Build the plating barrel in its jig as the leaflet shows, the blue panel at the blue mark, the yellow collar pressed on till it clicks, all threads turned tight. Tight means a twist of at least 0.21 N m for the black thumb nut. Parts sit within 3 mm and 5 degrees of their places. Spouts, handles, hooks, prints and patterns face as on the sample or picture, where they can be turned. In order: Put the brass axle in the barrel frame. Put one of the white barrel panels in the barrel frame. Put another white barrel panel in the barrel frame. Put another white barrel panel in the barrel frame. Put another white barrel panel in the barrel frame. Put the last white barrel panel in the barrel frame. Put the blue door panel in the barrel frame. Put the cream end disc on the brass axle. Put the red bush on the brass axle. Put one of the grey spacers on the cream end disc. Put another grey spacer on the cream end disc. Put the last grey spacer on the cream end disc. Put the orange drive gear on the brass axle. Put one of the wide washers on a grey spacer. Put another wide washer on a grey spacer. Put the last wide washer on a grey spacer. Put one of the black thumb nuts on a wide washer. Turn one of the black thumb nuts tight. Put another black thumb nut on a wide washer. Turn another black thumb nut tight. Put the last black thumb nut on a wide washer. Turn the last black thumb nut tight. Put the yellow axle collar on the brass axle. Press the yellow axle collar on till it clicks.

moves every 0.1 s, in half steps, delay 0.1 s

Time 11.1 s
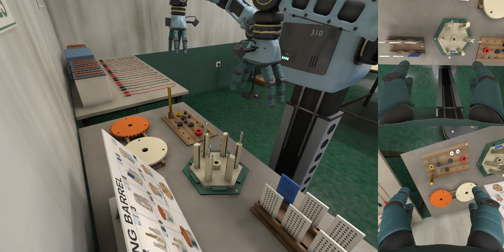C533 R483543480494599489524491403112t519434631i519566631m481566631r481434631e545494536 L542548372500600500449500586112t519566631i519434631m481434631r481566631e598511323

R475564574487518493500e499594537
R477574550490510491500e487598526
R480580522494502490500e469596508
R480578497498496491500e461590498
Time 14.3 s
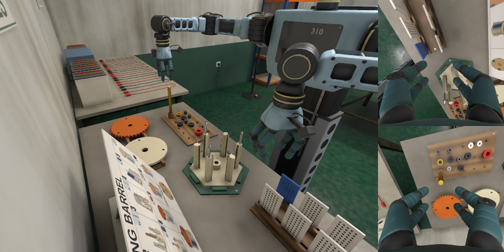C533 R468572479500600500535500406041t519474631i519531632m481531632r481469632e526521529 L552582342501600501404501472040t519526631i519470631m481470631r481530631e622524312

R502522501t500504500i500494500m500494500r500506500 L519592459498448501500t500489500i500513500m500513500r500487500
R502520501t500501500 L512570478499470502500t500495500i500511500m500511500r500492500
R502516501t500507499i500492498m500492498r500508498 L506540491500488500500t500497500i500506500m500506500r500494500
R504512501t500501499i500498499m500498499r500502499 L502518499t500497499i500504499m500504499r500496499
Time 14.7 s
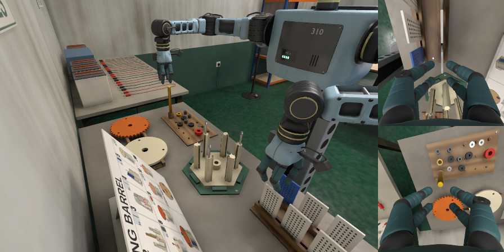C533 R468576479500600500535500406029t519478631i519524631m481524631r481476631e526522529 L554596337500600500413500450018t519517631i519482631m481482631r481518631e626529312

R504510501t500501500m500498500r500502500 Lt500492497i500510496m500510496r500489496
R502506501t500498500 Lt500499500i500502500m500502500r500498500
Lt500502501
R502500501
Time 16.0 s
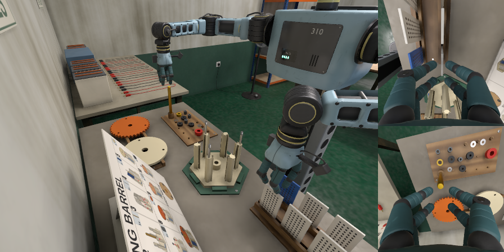C533 R469577479500600500535500406028t519478631i519522631m481522631r481478631e526522530 L554596337500600500413500450014t519515631i519485631m481485631r481515631e626529312

hold
hold
R500514500
R498530501
R498546501498500499500
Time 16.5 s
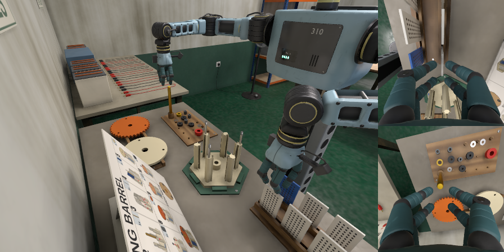C533 R468579479500600500535500406028t519478631i519523631m481522631r481478631e526523529 L554596337500600500413500450014t519515631i519485631m481485631r481515631e626529312

R499554502
R502558501
R504558501
R502552499
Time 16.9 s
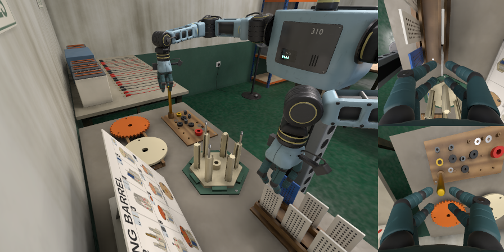C533 R468589479501600499535499406028t519478631i519523631m481522631r481478631e526524529 L554596337500600500413500450014t519515631i519485631m481485631r481515631e626529312

R502542499
R502526499
R504514501
hold
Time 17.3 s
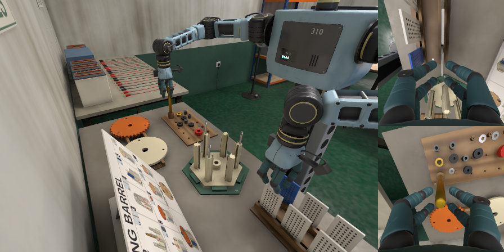C533 R468594479500600499535499406028t519478631i519523631m481522631r481478631e525525528 L554596337500600500413500450014t519515631i519485631m481485631r481515631e626529312

hold
R502498501
hold
Rt500511501i500489501m500489500r500511500
hold
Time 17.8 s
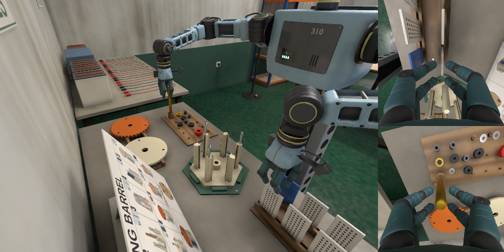C533 R468595479500600499535499406025t519480631i519521631m481520631r481480631e525525528 L554596337500600500413500450014t519515631i519485631m481485631r481515631e626529312

Rt500505500i500490500m500494500r500506500
Rt500502499i500497499m500498499r500502499
R502498501500502500500t500507496i500491495m500492496r500508496
Rt500514494i500484492m500483492r500517492
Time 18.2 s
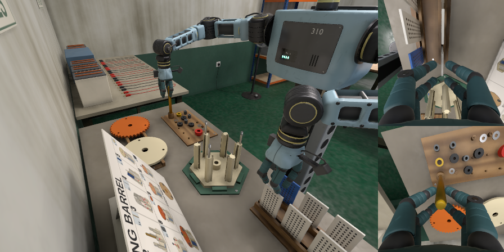C533 R468595479500600499534499406012t519486631i519514631m481512630r481488630e525525528 L554596337500600500413500450014t519515631i519485631m481485631r481515631e626529312

Rt500519491i500475487m500476487r500524487
Rt500523488i500467480m500474483r500526483
R504496499500498500500m500476485r500524485
Rt500521489i500468481m500477485r500523485
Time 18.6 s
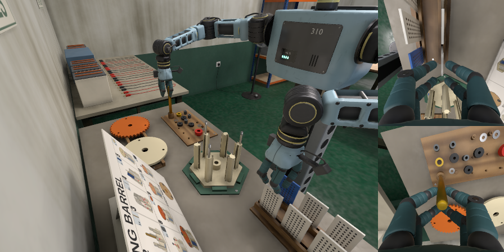C533 R468595479500600499534499406009t519488630i519514631m481505628r481495628e525525529 L554596337500600500413500450014t519515631i519485631m481485631r481515631e626529312

R504490499t500520490i500469482m500478486r500522486
R502478501i500470482
R502460501i500470483m500479487r500521487
R502442501
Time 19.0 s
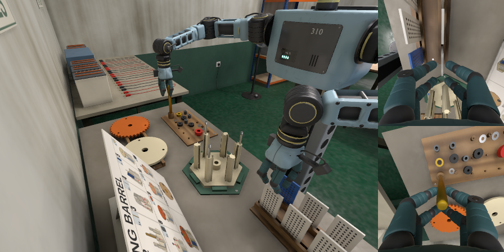C533 R468592479500600499535499406009t519488630i519514631m481505628r481495628e526525529 L554596337500600500413500450014t519515631i519485631m481485631r481515631e626529312

R508430494502496501500t500519491r500520487
R519426482502490501500
R538438458500478500500
R563460432500466500500i500471483m500480488r500520488
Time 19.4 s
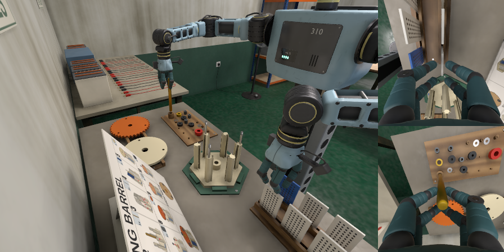C533 R470582477500600500539500408009t519488630i519514631m481505628r481495628e526523529 L554596337500600500413500450014t519515631i519485631m481485631r481515631e626529312

R581480409500452500500
R593492398500444500500
R596498391500438500500
R598500391500434500500
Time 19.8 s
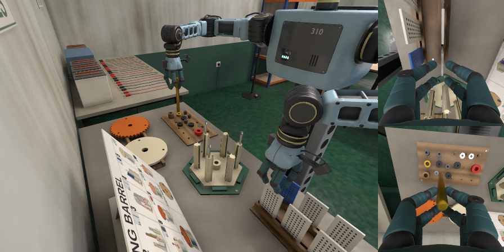C533 R483579461499600500564500423009t519488630i519514631m481505628r481495628e523524527 L554596337500600500413500450014t519515631i519485631m481485631r481515631e626529312

R598500391501430498500t500518491i500471484e457504443
R600500392501428498500m500481488r500519488e454502437
R600500392501428498500
R600502392498430499500
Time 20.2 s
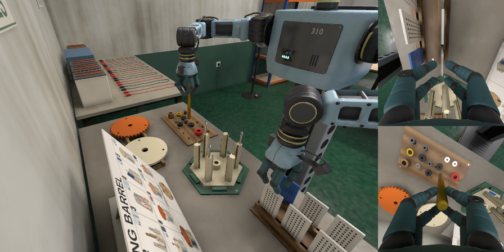C533 R499580443500600500589500455009t519488630i519514631m481505628r481495628e516524517 L554596337500600500413500450014t519515631i519485631m481485631r481515631e626529312

R598502391498436499500
R598500391498440499500
R592500392500448500500
R580500391500458500500
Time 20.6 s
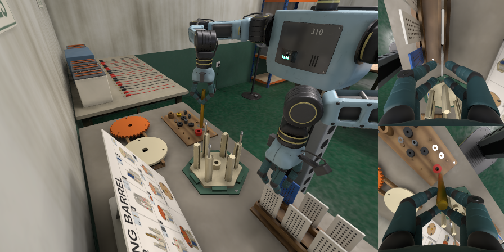C533 R515580425499600500599501488009t519488630i519514631m481505628r481495628e509526501 L554596337500600500413500450014t519515631i519485631m481485631r481515631e626529312

R561502392501472498500e478502377
R543500391
R526500393498494499500
R513500394
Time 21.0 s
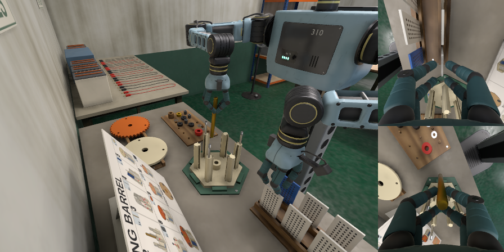C533 R523581406500600501600500501009t519488630i519514631m481505628r481495628e506527481 L554596337500600500413500450014t519515631i519485631m481485631r481515631e626529312

R507500394
R503500393
R502502397
R501502407
